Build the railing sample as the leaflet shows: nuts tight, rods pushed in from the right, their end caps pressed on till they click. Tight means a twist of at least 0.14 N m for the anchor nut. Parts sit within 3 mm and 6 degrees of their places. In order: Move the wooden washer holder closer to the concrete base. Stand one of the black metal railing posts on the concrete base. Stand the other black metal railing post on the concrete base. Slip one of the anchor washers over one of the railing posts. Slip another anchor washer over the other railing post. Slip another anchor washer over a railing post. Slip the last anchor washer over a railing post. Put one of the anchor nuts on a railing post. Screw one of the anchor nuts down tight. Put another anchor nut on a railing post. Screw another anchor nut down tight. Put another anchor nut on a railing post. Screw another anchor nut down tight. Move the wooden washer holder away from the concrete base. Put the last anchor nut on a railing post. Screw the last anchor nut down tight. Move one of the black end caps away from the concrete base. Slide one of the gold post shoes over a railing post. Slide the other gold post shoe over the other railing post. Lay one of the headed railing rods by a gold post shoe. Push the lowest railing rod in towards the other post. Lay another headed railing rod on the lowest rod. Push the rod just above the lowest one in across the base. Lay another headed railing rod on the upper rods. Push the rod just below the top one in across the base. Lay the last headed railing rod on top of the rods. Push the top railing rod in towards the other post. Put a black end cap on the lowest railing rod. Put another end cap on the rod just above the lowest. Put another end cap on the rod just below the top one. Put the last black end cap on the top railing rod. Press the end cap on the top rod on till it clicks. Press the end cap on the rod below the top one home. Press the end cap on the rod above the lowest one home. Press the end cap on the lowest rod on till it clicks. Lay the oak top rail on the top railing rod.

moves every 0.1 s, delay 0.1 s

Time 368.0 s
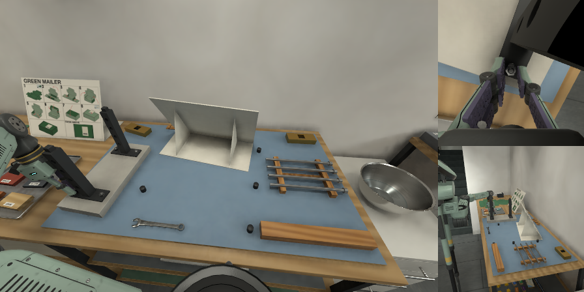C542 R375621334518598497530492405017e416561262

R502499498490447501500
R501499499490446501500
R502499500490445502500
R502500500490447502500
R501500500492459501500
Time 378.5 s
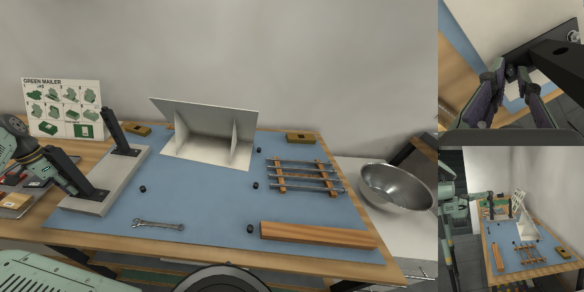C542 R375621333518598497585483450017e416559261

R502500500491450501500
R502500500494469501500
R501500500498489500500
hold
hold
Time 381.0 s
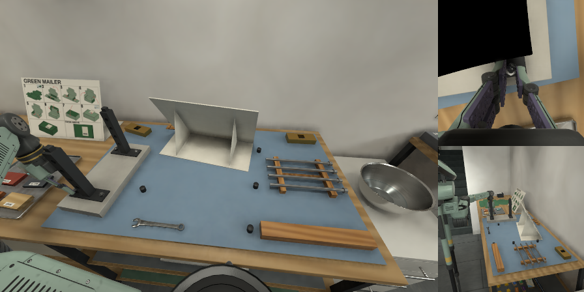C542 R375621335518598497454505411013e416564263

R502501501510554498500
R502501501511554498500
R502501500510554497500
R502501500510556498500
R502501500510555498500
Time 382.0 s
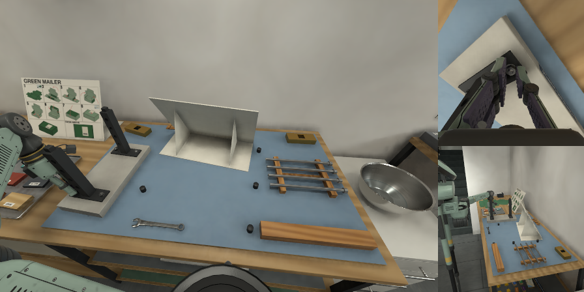C542 R377621335518598497436514575013e415568261

R499501501492456501500
R498502500490447501500
R498502500490445502500
R498502500490445502500
R498501499490446501500
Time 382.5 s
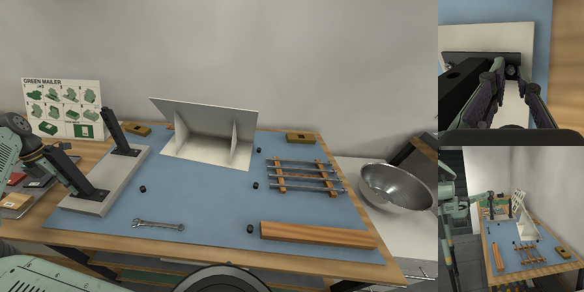C542 R376621335518598497402518511017e415567262

R499501499489445501500
R499502499490446502500
R499502498490446502500
R499501497490445502500
R499501498490445502500
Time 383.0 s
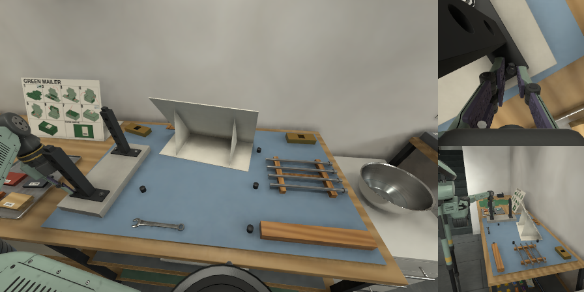C542 R375621335518598497441508420017e416565263

R499501498490445502500
R500501498490445501500
R501501498490445501500
R501501498490446502500
R501501498490447502500
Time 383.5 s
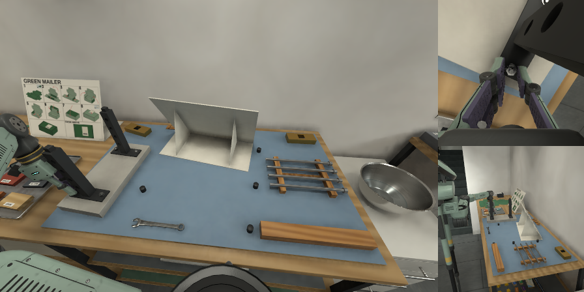C542 R375621334518598497540490409017e416562262

R501501498490447501500
R501501498490446501500
R502501499490446502500
R502501499490449501500
R502501500494469500500
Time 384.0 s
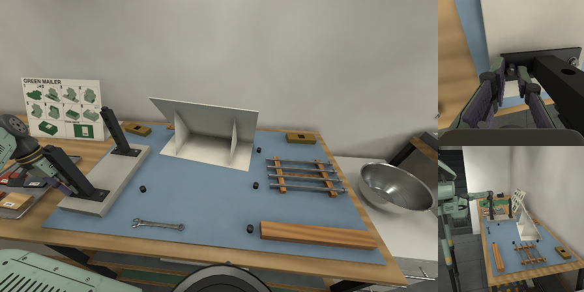C542 R376621333517598498598482490017e417557261

hold
hold
R501501500500500500495
hold
hold
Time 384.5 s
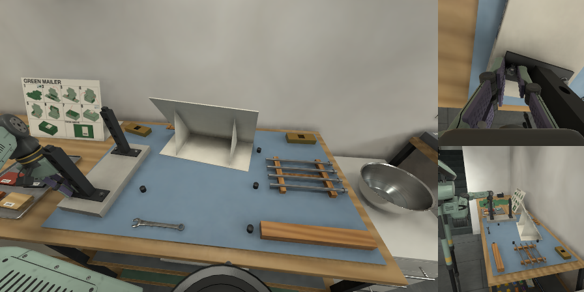C542 R376621333517598497597483518017e417556261

R501501501500501499500
R500501501500505499497
R499501501504524499500
R499501501508544498500
R498501501510553498496
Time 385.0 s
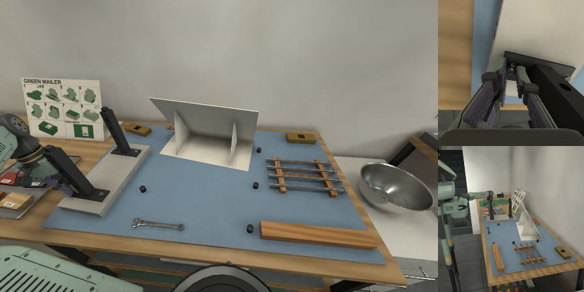C542 R376621333518598496598482504013e417557261

R498502501511556498508
R499502502511555498500
R499501502510556498500
R499501502510556498500
R500501502510555498500
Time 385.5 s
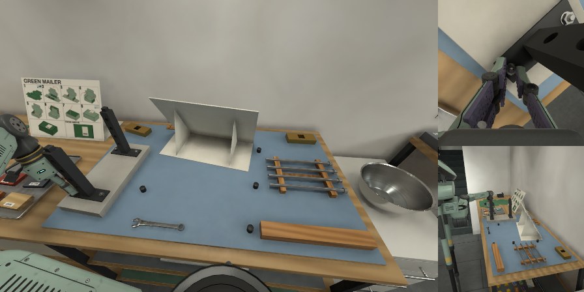C542 R375621334518598497553487416013e416561262

R500501502511555498500
R501501502510556498500
R501501502510555498500
R501501502510554498500
R502501502510555498500
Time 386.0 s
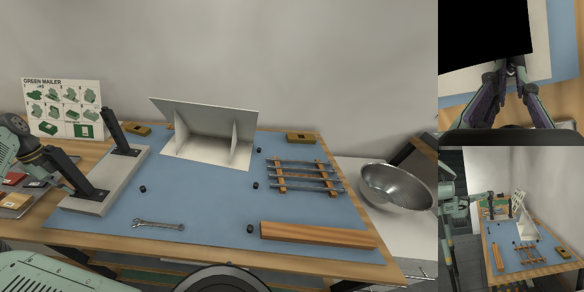C542 R375621335518598497454505411013e416564263

R502501501510555498500
R502501501510554498500
R502501500510554497500
R502501500510554497500
R502501500510554498500
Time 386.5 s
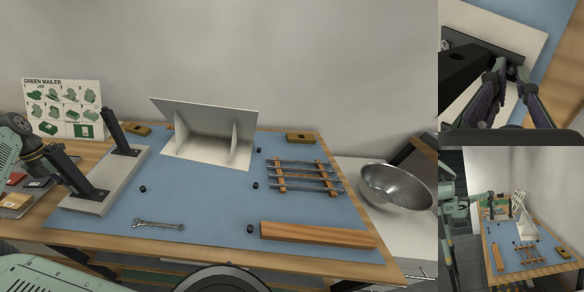C542 R376621335518598497402517496013e415567262

R502501499510554498500
R501501499509550498500
R501501500506531498500
R500501500
hold
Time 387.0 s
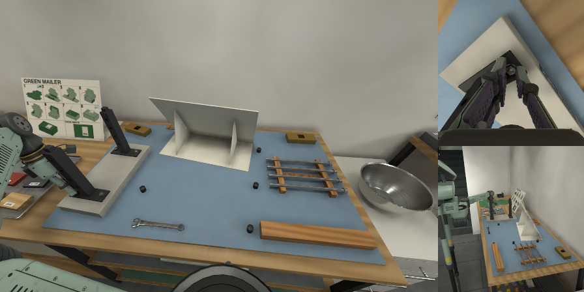C542 R377621335518598497436514576013e415568261

hold
R499501501496477501510
R499501501491454502504
R498501501490446502500
R497502501490445502500
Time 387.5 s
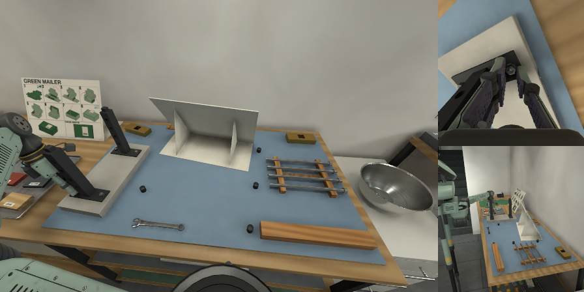C542 R377621335518598497416517551017e415568262

R497502500490446501500
R498501500490446501500
R499501499490445502500
R499502498490446502500
R499501498490446502500
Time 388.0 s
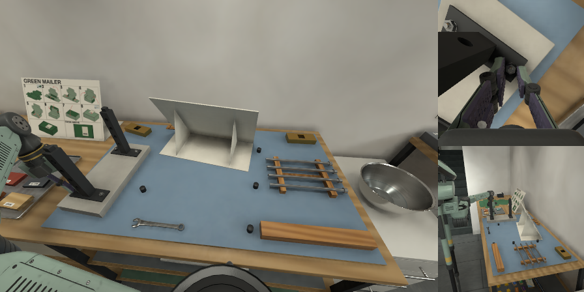C542 R375621335518598497414514451017e415566263

R499501498490446502500
R500501498490446501500
R499501497490446501500
R499501498490446502500
R500501498490445502500
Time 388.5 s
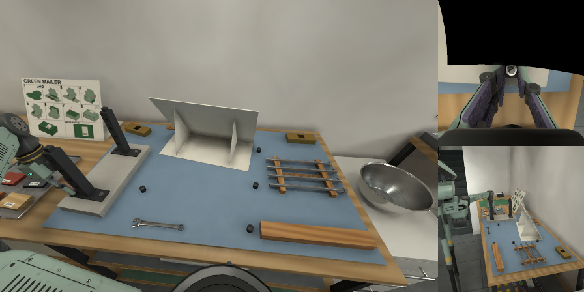C542 R375621334518598497498497400017e416563262

R501501498490446502500
R501501498490446502500
R501501498490445502500
R502501498490446501500
R502501499490446501500
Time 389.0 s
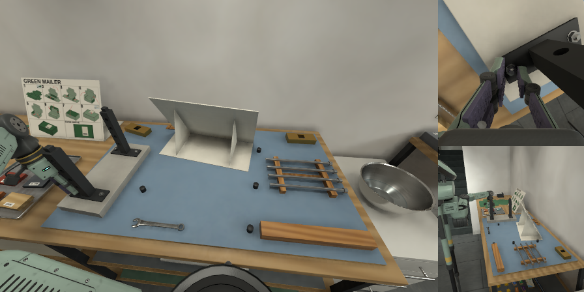C542 R375621334518598497579484441017e416559261

R502501500490450501500
R502501500494468500500
R501501500498489500500
hold
R501501500500500500495
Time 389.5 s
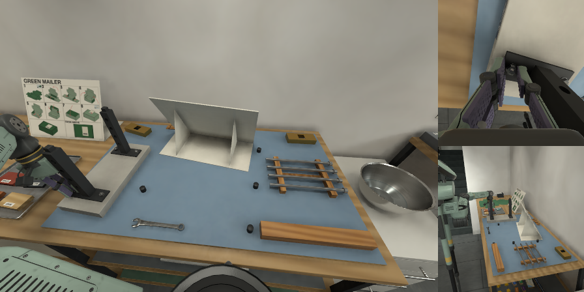C542 R376621333518598497597483518017e417556261

hold
hold
hold
R500501501501505499500
R499501501504524499500
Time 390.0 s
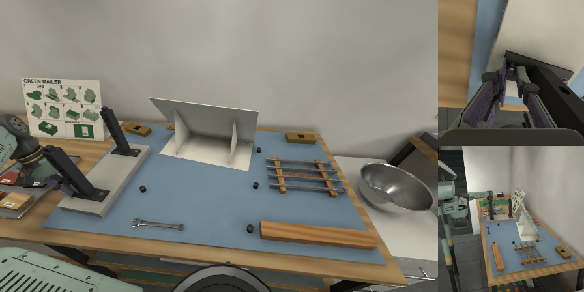C542 R376621333518598497597483518013e417556261

R499501501508544499500
R498501501510553498500
R498501501510556498500
R499501502510556498500
R499501502510554498500
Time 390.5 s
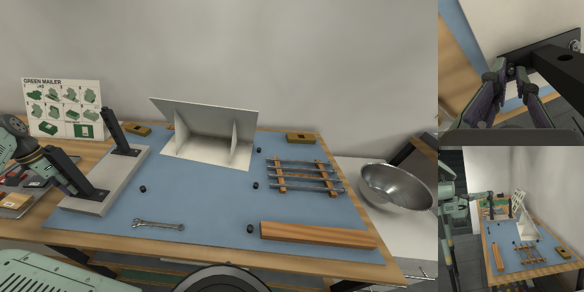C542 R375621333518598497582483445013e416559261

R499501502510555498500
R500501502511555498500
R500501502511555498500
R501501502510555498500
R501501502510554498500
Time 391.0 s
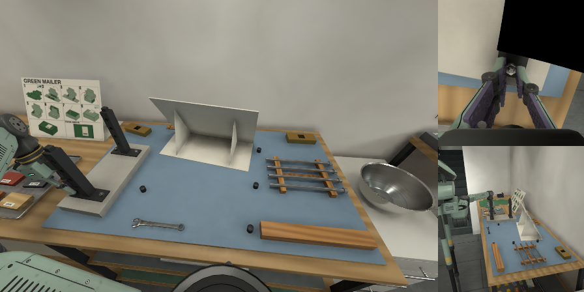C542 R375621334518598497493498400013e416563262

R501501502510554498500
R501501502510554498500
R501501502510554498500
R502501501510554498500
R502501501511555498500
